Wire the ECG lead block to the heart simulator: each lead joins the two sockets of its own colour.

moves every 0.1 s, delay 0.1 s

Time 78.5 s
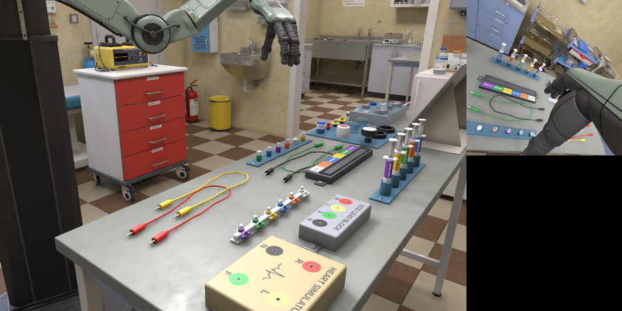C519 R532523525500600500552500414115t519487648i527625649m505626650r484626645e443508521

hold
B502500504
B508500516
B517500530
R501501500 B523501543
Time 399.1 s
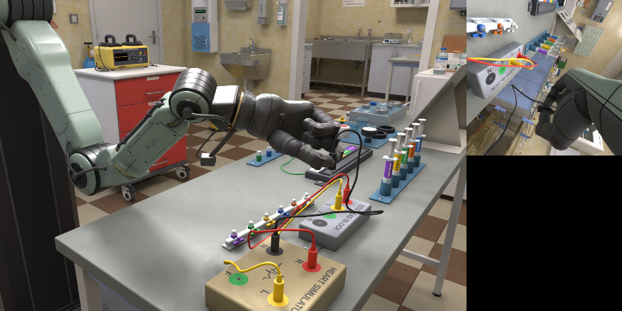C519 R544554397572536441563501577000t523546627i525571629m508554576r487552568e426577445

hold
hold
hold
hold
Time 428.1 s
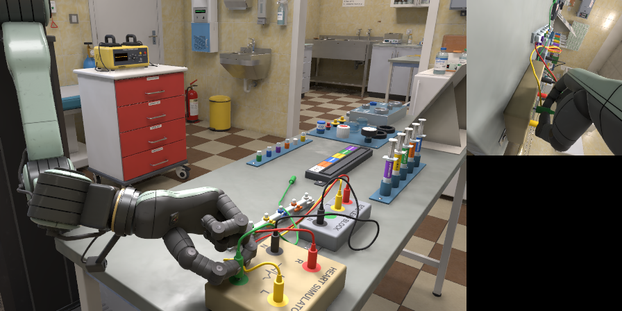C519 R505578358575537446562486577000t522544627i525568630m508554576r487550568e404581435

R500510498
R499511498
R499512498
R500510498
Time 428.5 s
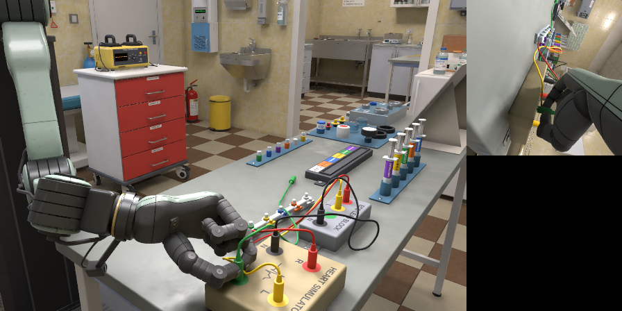C519 R505580358575538446562486577000t520545627i525569630m508554576r486552568e404581435

R499510499
R499512499
R499513499
R499514499
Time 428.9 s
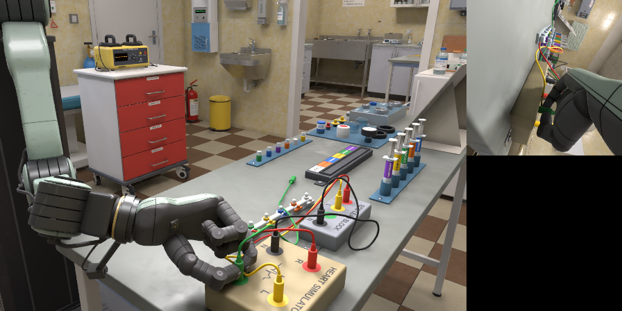C519 R505581358575537446562486577000t519545627i524569630m508554576r486552568e404581435

R499515499
hold
hold
hold
R500509499
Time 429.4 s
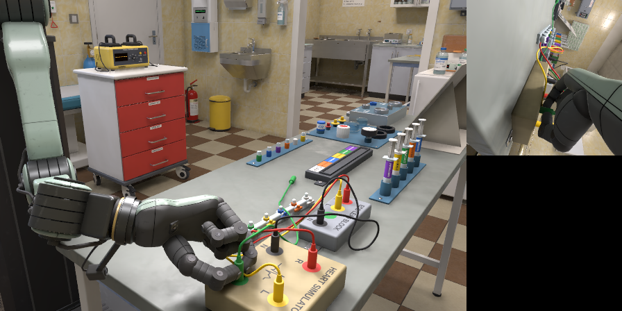C519 R505581358575537446562486577000t518545626i524569630m508554576r486552568e404582435

R500505500
R500501500
R500499500
R500497501
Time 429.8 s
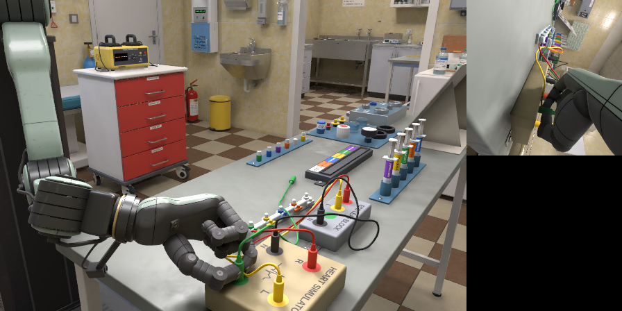C519 R505581358575538446562486577000t519545627i525568630m508554576r486552568e404582435

R500496501
R500496501
hold
hold
R499498500t505522488i504478486m500500501r501499501
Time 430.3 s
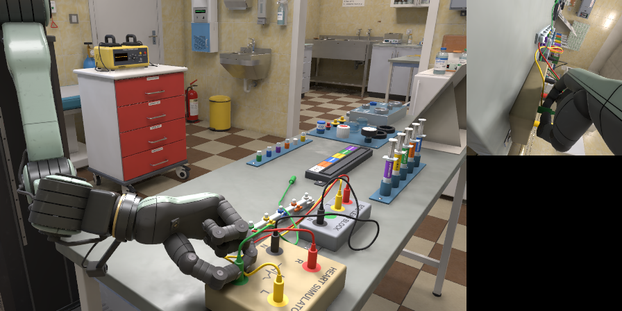C519 R505580358575538446562486577000t520544627i525568630m508554576r486552568e404582435

R499500500t504511495i502489494m500499505r501498505
Rt502497500i499503499m499501509r500499507
Rt502492501i498508500m499499511r500497509
R500501501t502492501i498508500m500499508r500498507
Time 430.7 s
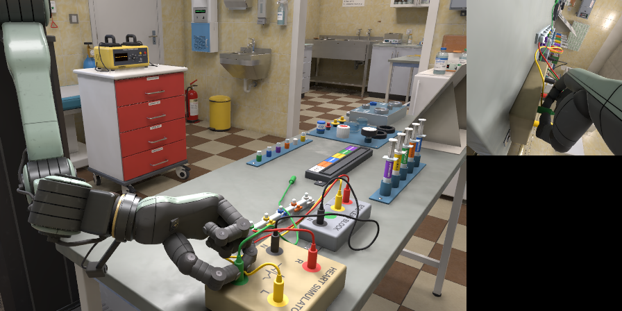C519 R505580358575537446562486577003t522541627i524572630m508553585r486550575e404582435

R500502501t501494502i499506501m500500503
Rt500499501i500501500m500500501r500500502
Rm500500501
Ri500499500
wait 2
R498500501
